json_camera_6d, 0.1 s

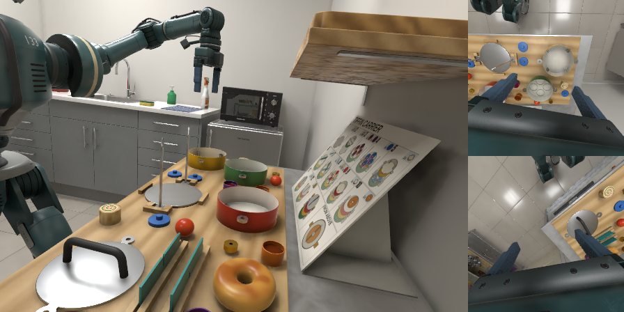R -347 -43 259, -11 96 26, 60 -14 78, 110. L -90 -222 856, -11 96 26, 38 -20 90, 110. Base. Camera 1127, 11 -96 -26
{"right": {"position": [-0.347, -0.043, 0.259], "rotation": [-0.791, -0.241, 0.563, 0.603, -0.144, 0.785], "gripper": 0.110}, "left": {"position": [-0.090, -0.222, 0.856], "rotation": [-0.919, -0.194, 0.344, 0.380, -0.200, 0.903], "gripper": 0.110}, "base": [0.000, 0.000, 0.000]}

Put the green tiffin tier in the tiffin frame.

{"right": {"position": [-0.347, -0.044, 0.259], "rotation": [-0.791, -0.240, 0.563, 0.603, -0.144, 0.785], "gripper": 0.110}, "left": {"position": [-0.090, -0.222, 0.856], "rotation": [-0.919, -0.195, 0.344, 0.380, -0.200, 0.903], "gripper": 0.110}, "base": [0.015, 0.031, 0.070]}
